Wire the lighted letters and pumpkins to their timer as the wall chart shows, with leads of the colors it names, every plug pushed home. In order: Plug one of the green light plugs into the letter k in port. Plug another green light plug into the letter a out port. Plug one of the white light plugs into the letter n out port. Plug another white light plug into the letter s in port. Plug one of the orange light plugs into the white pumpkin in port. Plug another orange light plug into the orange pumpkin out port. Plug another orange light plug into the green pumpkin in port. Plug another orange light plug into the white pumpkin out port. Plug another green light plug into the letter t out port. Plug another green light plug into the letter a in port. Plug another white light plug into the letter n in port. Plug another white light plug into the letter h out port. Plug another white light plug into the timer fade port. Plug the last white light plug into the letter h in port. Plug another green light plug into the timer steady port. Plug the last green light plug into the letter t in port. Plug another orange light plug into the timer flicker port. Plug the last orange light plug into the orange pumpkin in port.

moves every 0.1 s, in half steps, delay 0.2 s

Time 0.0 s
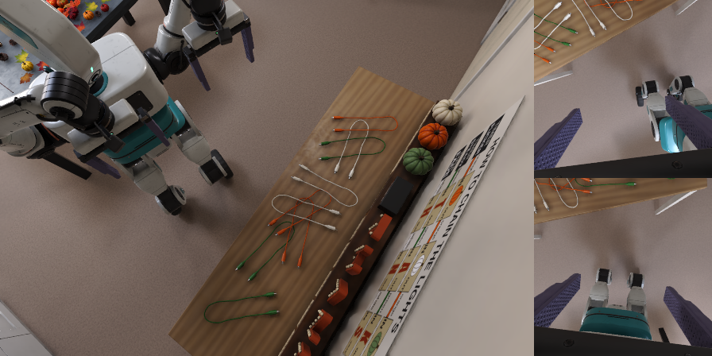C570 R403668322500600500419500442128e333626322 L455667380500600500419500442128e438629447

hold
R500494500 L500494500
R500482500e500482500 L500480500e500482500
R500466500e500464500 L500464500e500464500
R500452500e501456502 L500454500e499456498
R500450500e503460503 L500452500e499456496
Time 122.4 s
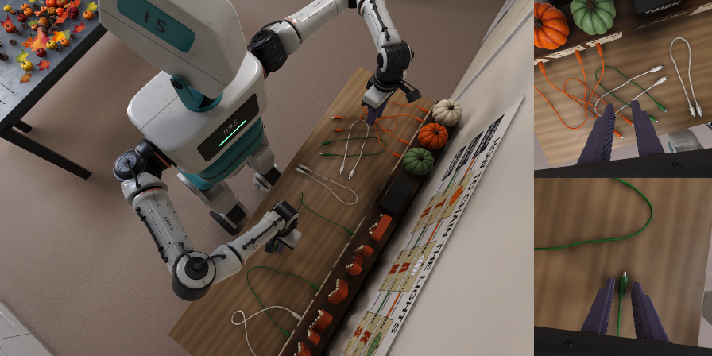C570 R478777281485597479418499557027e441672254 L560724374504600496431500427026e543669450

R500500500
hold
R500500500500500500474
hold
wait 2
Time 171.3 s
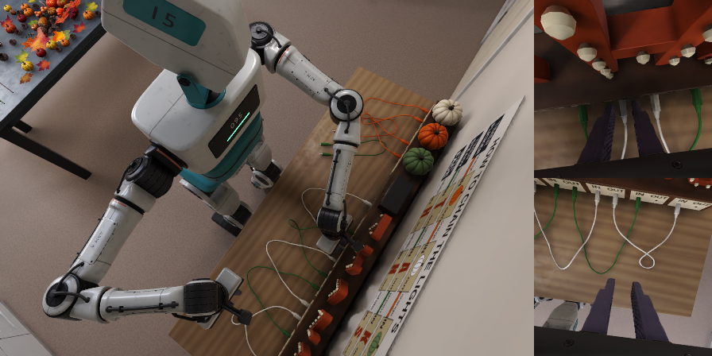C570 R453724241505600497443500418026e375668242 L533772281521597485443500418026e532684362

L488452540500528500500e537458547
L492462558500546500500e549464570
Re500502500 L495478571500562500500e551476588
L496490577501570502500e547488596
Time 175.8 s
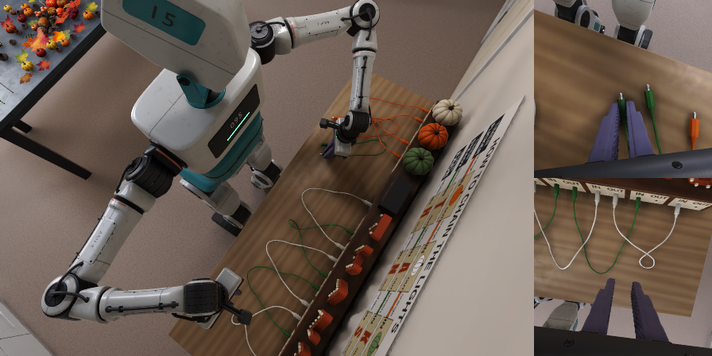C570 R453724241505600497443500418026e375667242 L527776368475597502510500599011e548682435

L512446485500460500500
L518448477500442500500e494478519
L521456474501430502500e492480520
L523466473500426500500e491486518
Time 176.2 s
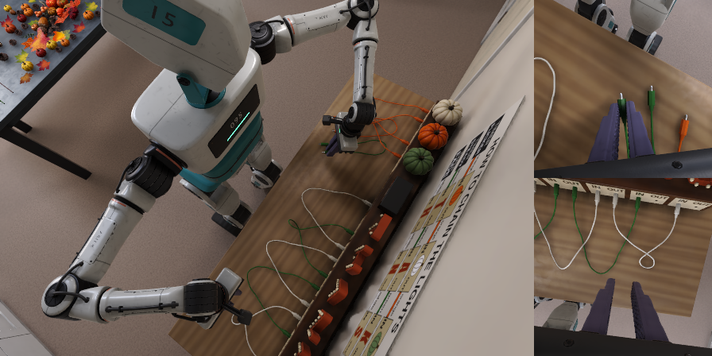C570 R453724241505600497443500418026e375667242 L530765364475597495482500598011e547678439

L523476473500426500500e494492513
L522486471500426500500e496496508
L524492471500424500500e498498507
L525496473500424500500e500500500
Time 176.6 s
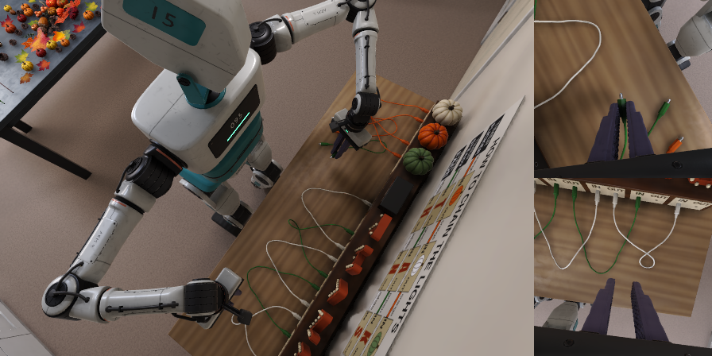C570 R453724241505600497443500418026e375667242 L535759358481597483432500573011e545675443

L522498471500424500500e503496495
L522500471500426500500e506494485
L523500473500426500500
L522500471500424500500
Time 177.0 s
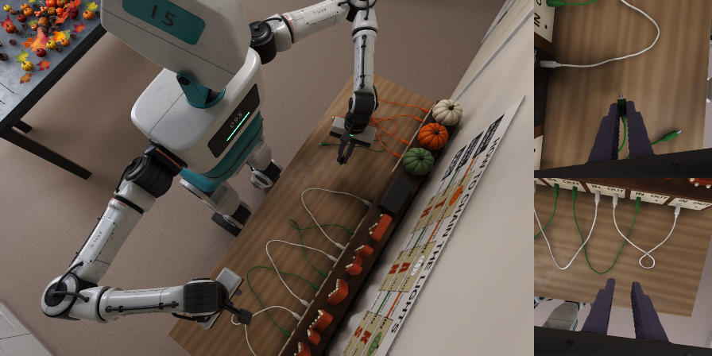C570 R453724241505600497443500418026e375667242 L539759353492597476405500531011e545675442

L522502471500424500500
L522504471500424500500
L523504473498424501500
L524508471498424501500
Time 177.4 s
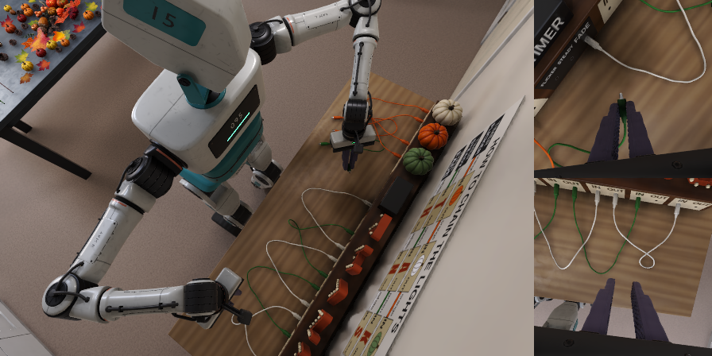C570 R453724241505600497443500418026e375668242 L545759346508597476405500468011e548675434

L528516470500426500500e514506436
L537536464500440500500e511510431
L545552464500456500500e507524439
L538548470500476500500
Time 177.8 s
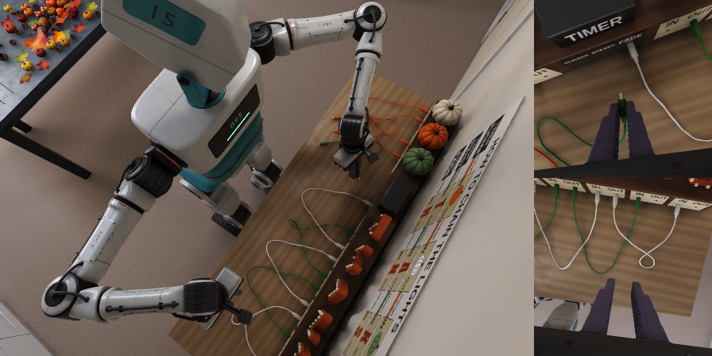C570 R453724241505600497443500418026e375667242 L550762340519597483431500428011e550676424

L528534482
L514518491497500499500
hold
hold
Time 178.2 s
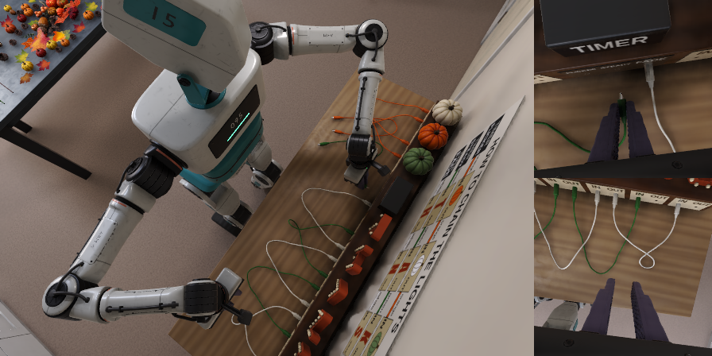C570 R453724241505600497443500418026e375668242 L557771334521597486443500418011e551681414

L501500502
L502500499
L514500491
L524502483500498500500
L530502482
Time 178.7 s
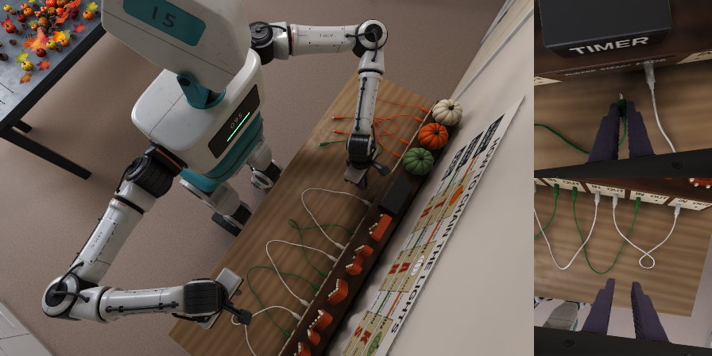C570 R453724241505600497443500418026e375668242 L558771334521597485443500418011e551682414

L530500482
L526500483
L520500485
L514500491
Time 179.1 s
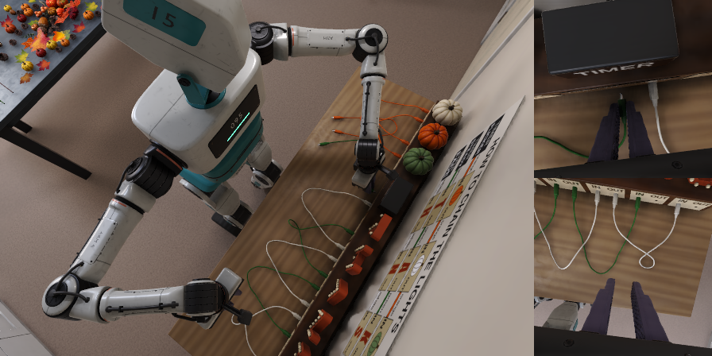C570 R453724241505600497443500418026e375668242 L564772329521597486443500418011e551683410

L511498494
hold
hold
L518496490500500500500
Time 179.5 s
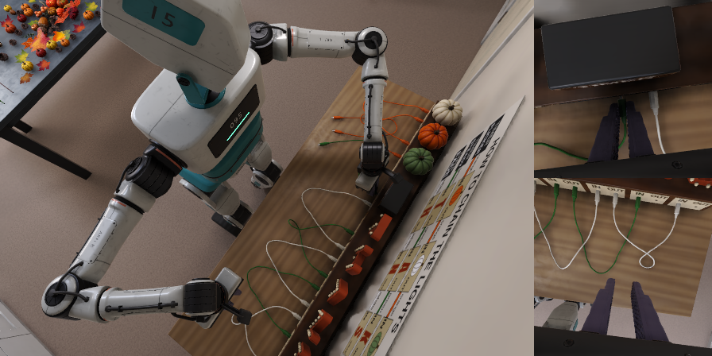C570 R453724241505600497443500418026e375668242 L565772328520597486443500418011e551683409

L525494485503500501500
L527494485499500498500
L520496489496500493500
L520498489492500488500
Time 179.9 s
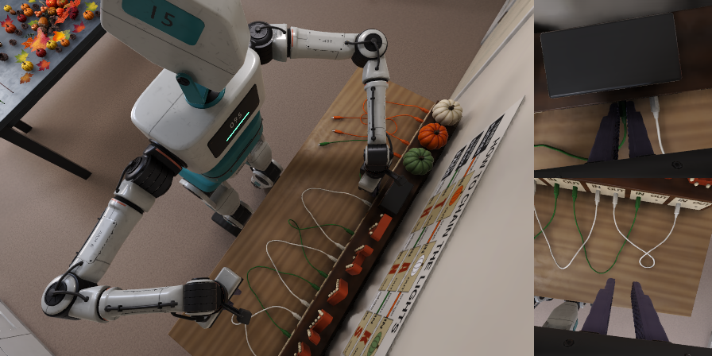C570 R453724241505600497443500418026e375668242 L566772328517598489443501418011e551683407

L520500489489498487500e501494508
L520500489489498487500
L518500490492500488500
L509500497497500497500
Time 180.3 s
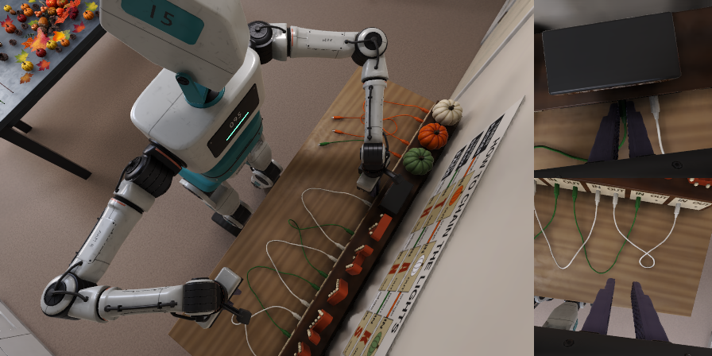C570 R453723241505600497443500418026e375667242 L566772328523596485443500418011e551682409

L499498503502500506500
L497498503504500505500
hold
hold
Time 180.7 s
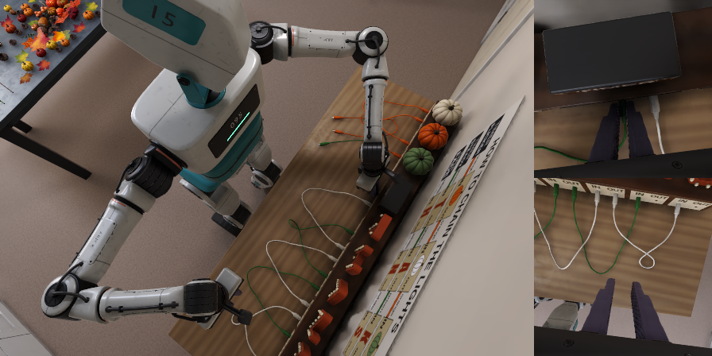C570 R453724241505600497443500418026e375667242 L566772328521597485443500418011e551682409

hold
L497500503500500500514
hold
hold
hold
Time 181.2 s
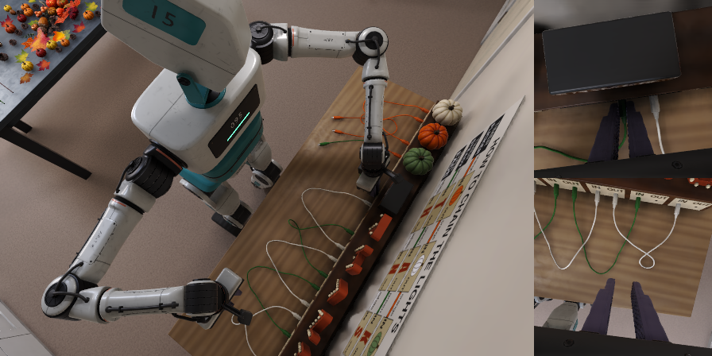C570 R453724241505600497443500418026e375667242 L566772328522596485443500418011e551682409

hold
L501498502
hold
hold
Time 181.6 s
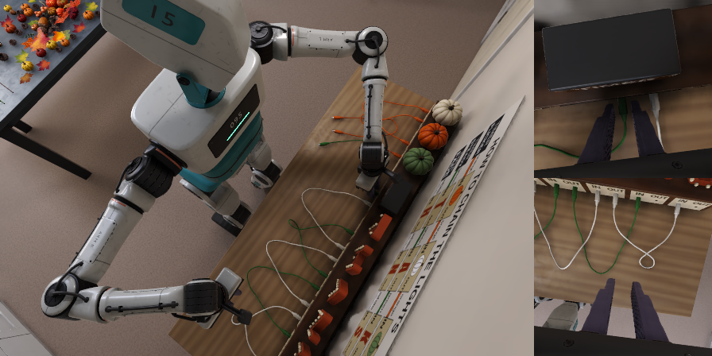C570 R453724241505600497443500418026e375667242 L566772328521597485443500418025e551682409

L500500500
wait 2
L496484501
L492466507500502500500
L482452517500514500500
L473450526501528502500
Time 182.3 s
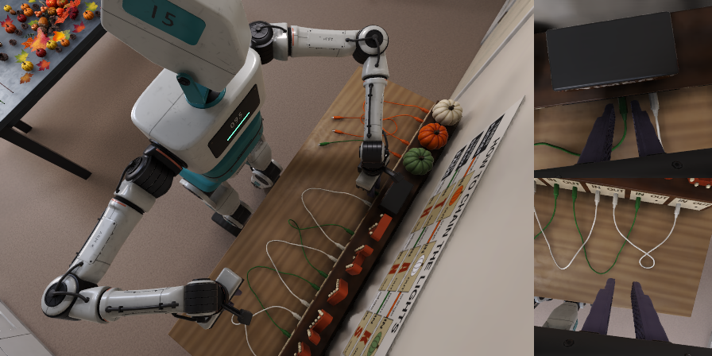C570 R453724241505600497443500418026e375667242 L565768329522597485443500418025e551681410

L466462537501546502500
Re500502500 L462478544500562500500e492482570
L460490549500570500500e488486576
L460492551501572502500
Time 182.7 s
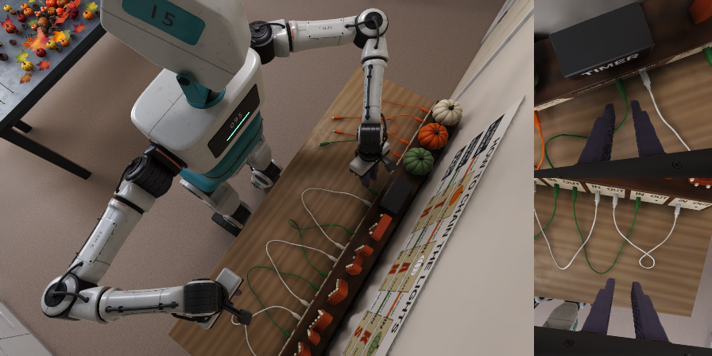C570 R453724241505600497443501418026e375667242 L559760335516597480423500436025e551677419

L460494551501572502500
L460496549500572500500
L458500550500572500500
L458500552501572502500
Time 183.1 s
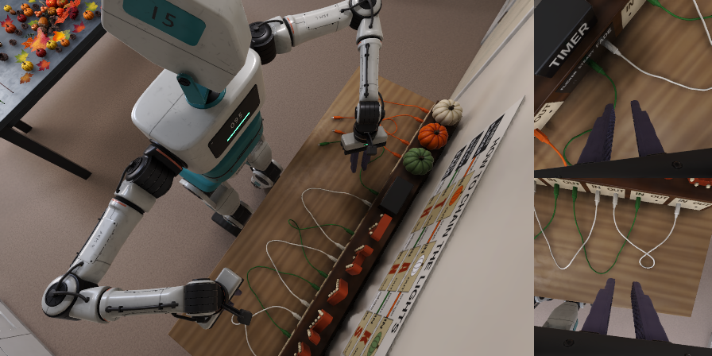C570 R453724241505600497443501418026e375668242 L550759348502597474400500492025e547676438

L460500551501572502500e481496536
L460502549500572500500
L460504549500572500500
L458508552502574499500
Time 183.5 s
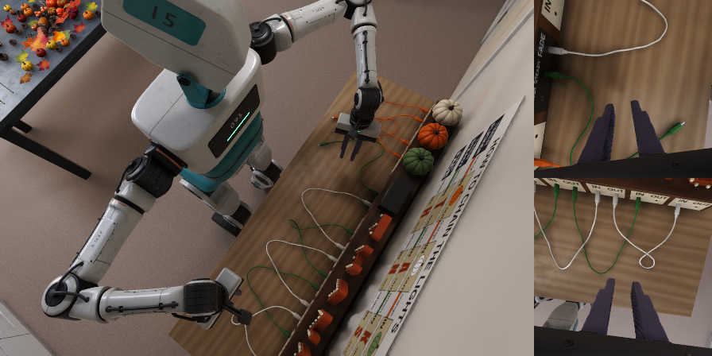C570 R453724241505600497443501418026e375668242 L542758358489596476408499539025e544676446

L458510552502574499500
L460514549500572500500
L462520549500568500500e495502510
L465522546500562500500e497500503
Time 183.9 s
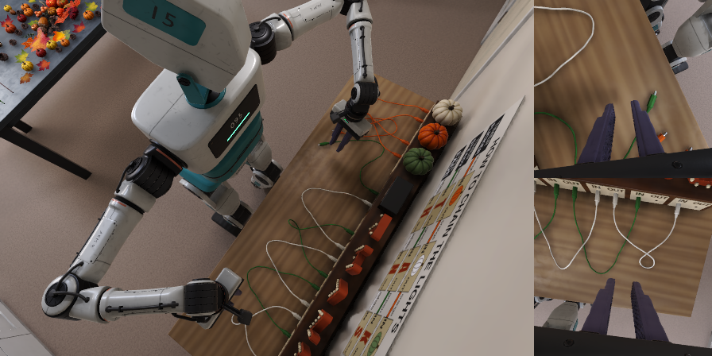C570 R453724241505600497443501418026e375668242 L532761370478597486448500585025e540677452

L475518532500546500500
L484514520501530502500
hold
L497502503500504500500
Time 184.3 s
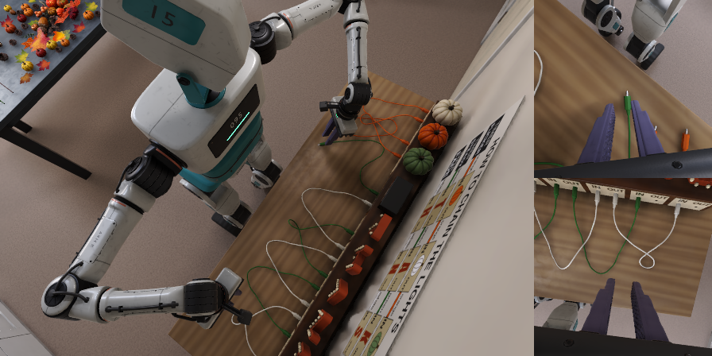C570 R453724241505600497443500418026e375667242 L526764378474596495479500598025e540678453

hold
L500500500
L502502499
L500512500
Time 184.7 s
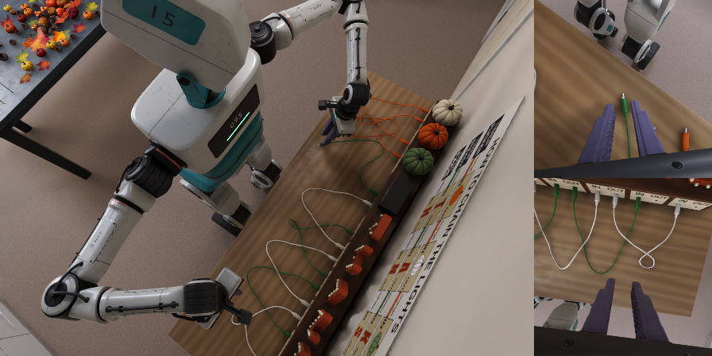C570 R453724241505600497443500418026e375667242 L526765378474596496483500599025e540678453

L501526502
L501542502501500497500
L500552500
L498546501
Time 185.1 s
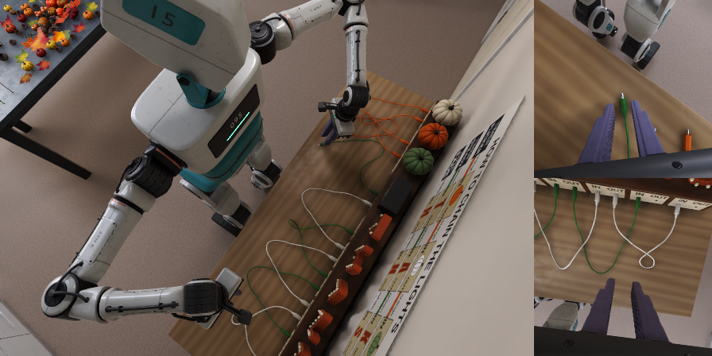C570 R453724241505600497443500418026e375667242 L526769379474596496483500599025e540679453

L501530502
L502514499
L500504500
hold
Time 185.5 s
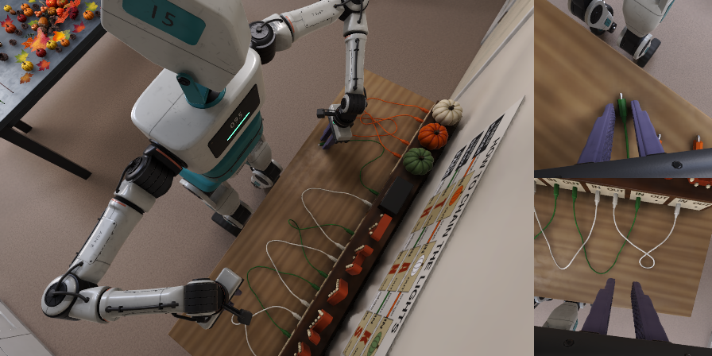C570 R453724241505600497443500418026e375667242 L526778379475597496483499599025e541682450

hold
L500500500500500500475
hold
hold
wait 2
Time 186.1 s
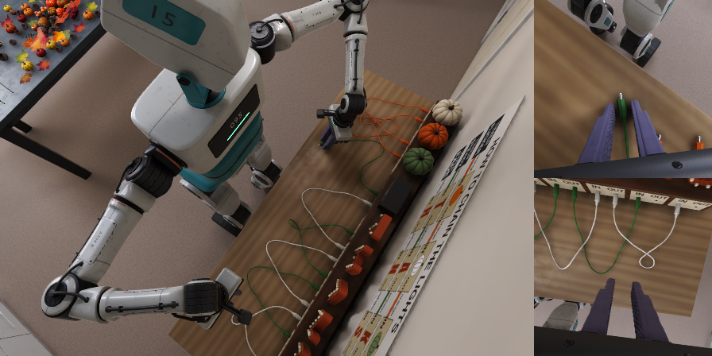C570 R453724241505600497443500418026e375667242 L526778379475597496483499599012e542682450

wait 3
L499480498
L501458496500498500500
L502426487500486500500
L502400476500474500500e496468512
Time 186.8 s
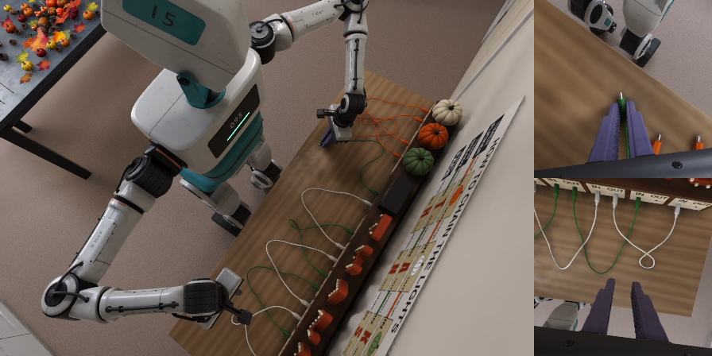C570 R453724241505600497443500418026e375667242 L526775378475597496483500599011e541681451

L504386467500466500500e496462506
L504382461501458502500e501466496
L505388452501450502500e505466490
L507400445501442502500e510464480
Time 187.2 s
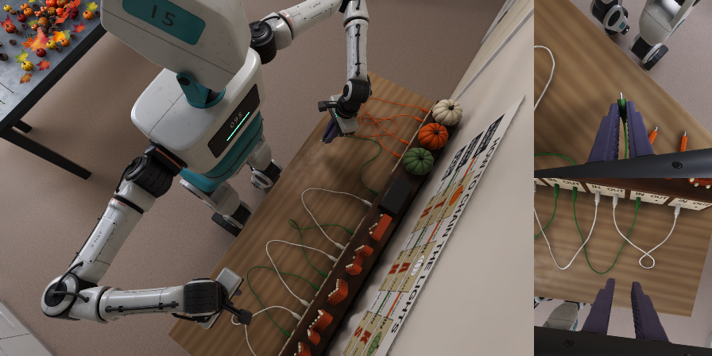C570 R453724241505600497443500418026e375667242 L526756374477597491467501594011e540675453

L507418439501436502500e514466468
L507440432501430502500e518470460
L508464430500428500500e519470456
L510480429498426501500
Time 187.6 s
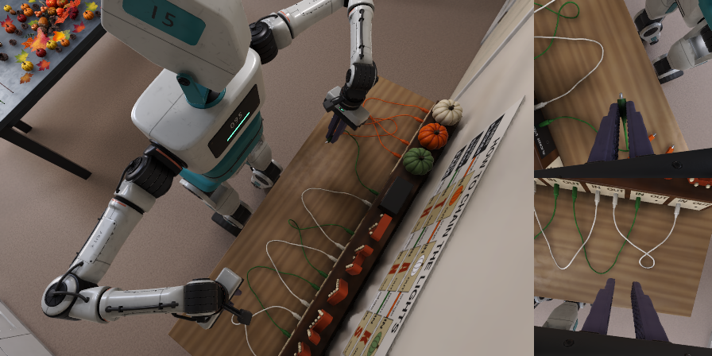C570 R453724241505600497443500418026e375667242 L528734362482597483430500572011e542668449

L510492429498426501500
L510500429500426500500
L510504429499426498500
L509512432497424499500e510472418
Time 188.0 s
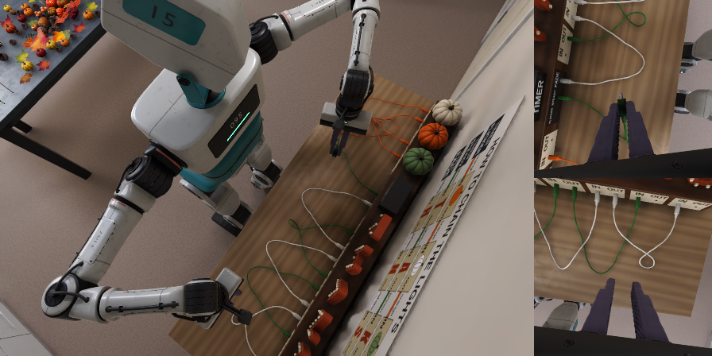C570 R453724241505600497443500418026e375667242 L529729345495597476402500518011e547661433

L509526432498426501500
L509542434498428501500
L509568438500432500500
L508590442499438498500
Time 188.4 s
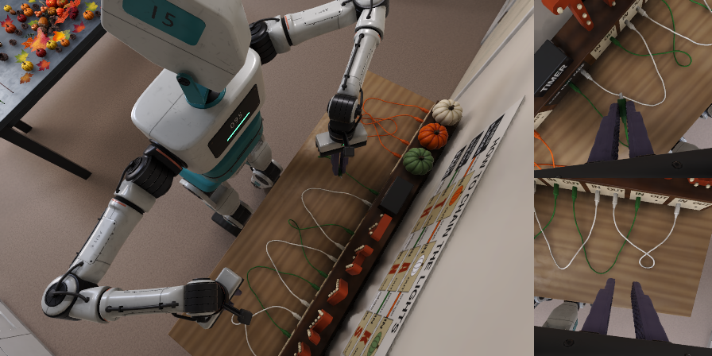C570 R453724241505600497443500418026e375667242 L531732331508597476405500469011e549657418

L510604448497446499500e497544410
L512608454498454501500e492552420
L522602459498468501500
L532592464498480501500
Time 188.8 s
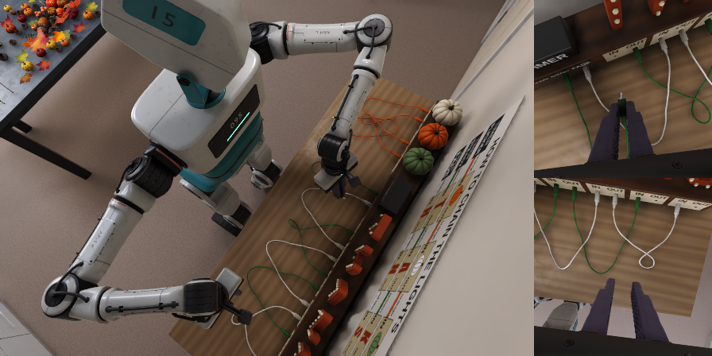C570 R453724241505600497443500418026e375667242 L533753317519597484433501426011e548666392

L533566474498490501500
L526542483
L515520493499500498500
hold
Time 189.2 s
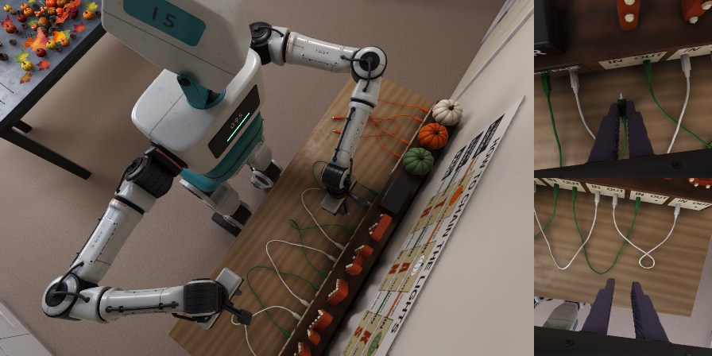C570 R453724241505600497443500418026e375668242 L539770310521597486443500418011e546676385

hold
L513502494
L524502483498500501500
L529502480
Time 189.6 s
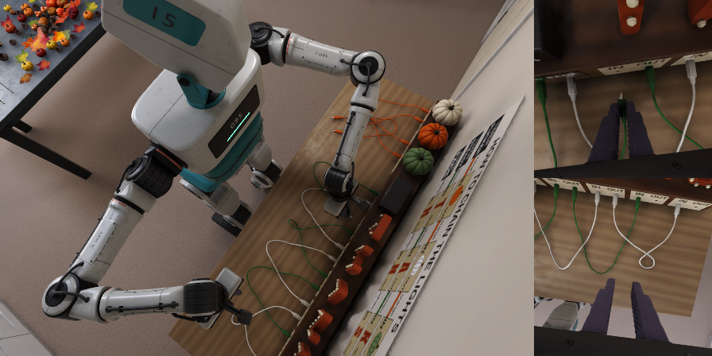C570 R453724241505600497443500418026e375668242 L541772309522597486443501418011e546677384

L530500482e496498487
L526498483e496496487
L520498485e497500491
L514500491e498502494
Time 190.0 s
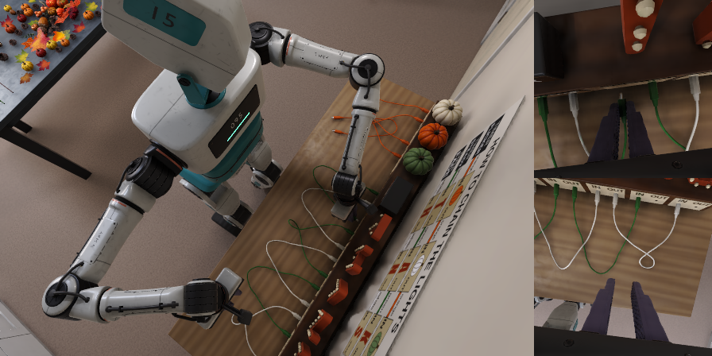C570 R453724241505600497443500418026e375667242 L546772305521597485443500418011e545678383

Le499500498
hold
hold
L516496490501500502500
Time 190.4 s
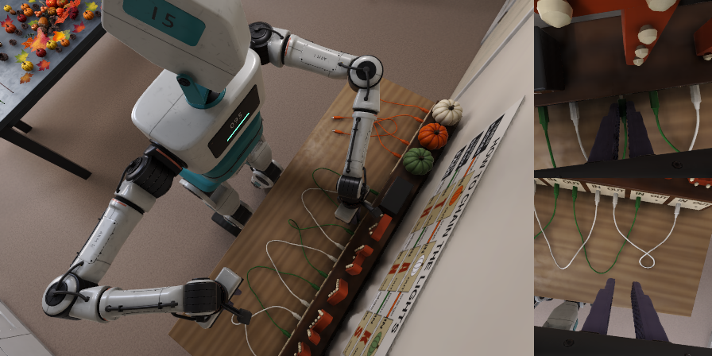C570 R453724241505600497443500418026e375668242 L548772304520597486443500418011e545678382

L525494485501500504500
L525494485497500499500
L519496487495500491500
L518498490492500488500
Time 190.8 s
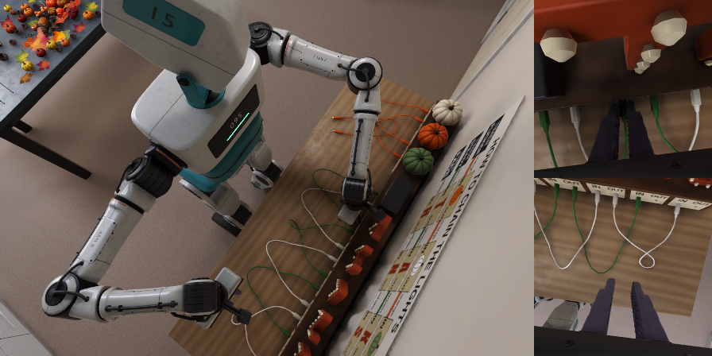C570 R453724241505600497443500418026e375668242 L549772303517598488443500418011e544679381

L518500490489500487500
L518500490490500489500
L516500490492500490500
L508500497499498498500
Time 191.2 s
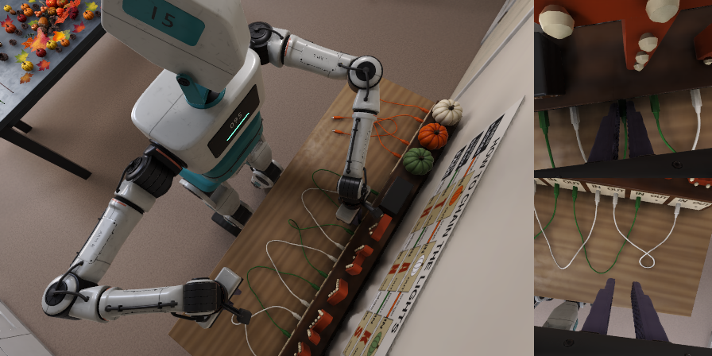C570 R453723241505600497443500418026e375668242 L549772303523596484443500418011e545678382

L499500503504498505500
L497500503504500505500
L497500503
hold
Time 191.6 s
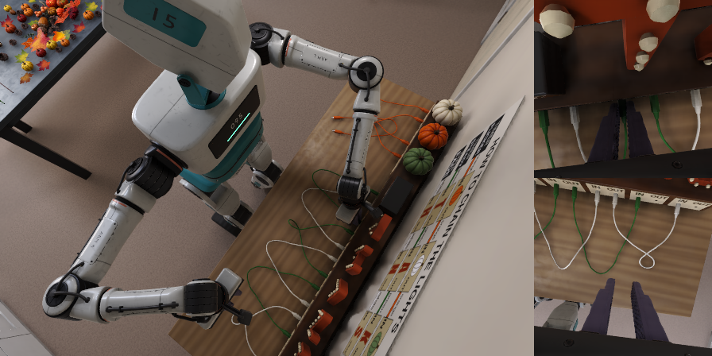C570 R453724241505600497443500418026e375668242 L549772303521597485443500418011e545678381

hold
L497500503500500500514
hold
hold
hold
